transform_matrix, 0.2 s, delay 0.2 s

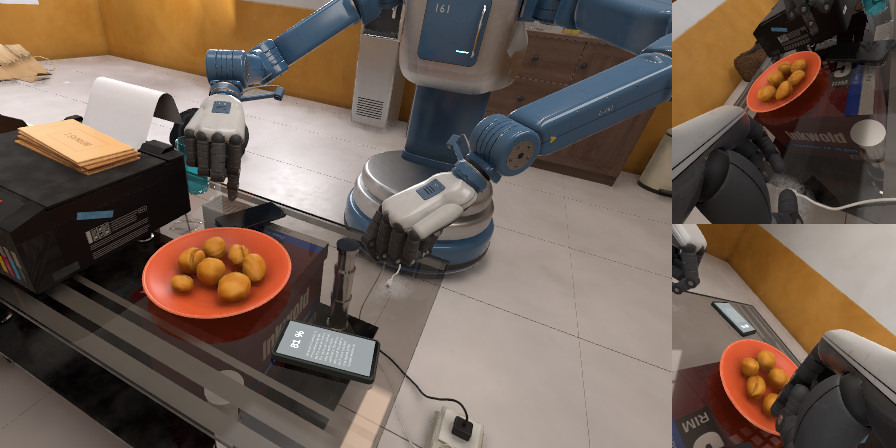R 889 -237 107, 22 14 -96, 82 51 26, 0, tips 29 63 114, 25 68 177, 9 62 106, -14 57 94, -31 55 85. L 844 120 52, -1 -5 -100, -70 71 -3, 12, tips 24 -43 154, 25 -91 157, 9 -62 105, -14 -57 94, -30 -55 85. Camera 1420 232 474, -78 -33 -53, -44 89 9
right matrix: -0.529 0.818 0.225 0.889 0.849 0.511 0.136 -0.237 -0.004 0.263 -0.965 0.107; gripper: 0.000; thumb: 0.029 0.063 0.114; index: 0.025 0.068 0.177; middle: 0.009 0.062 0.106; ring: -0.014 0.057 0.094; little: -0.031 0.055 0.085
left matrix: -0.715 -0.700 -0.009 0.844 -0.699 0.714 -0.046 0.120 0.039 -0.027 -0.999 0.052; gripper: 0.012; thumb: 0.024 -0.043 0.154; index: 0.025 -0.091 0.157; middle: 0.009 -0.062 0.105; ring: -0.014 -0.057 0.094; little: -0.030 -0.055 0.085

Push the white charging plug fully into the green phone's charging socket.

right matrix: -0.521 0.821 0.235 0.891 0.854 0.501 0.144 -0.235 0.001 0.275 -0.961 0.110; index: 0.024 0.067 0.176
left matrix: -0.475 -0.880 -0.010 0.844 -0.879 0.475 -0.045 0.120 0.044 -0.013 -0.999 0.051; thumb: 0.025 -0.043 0.154; index: 0.025 -0.090 0.157
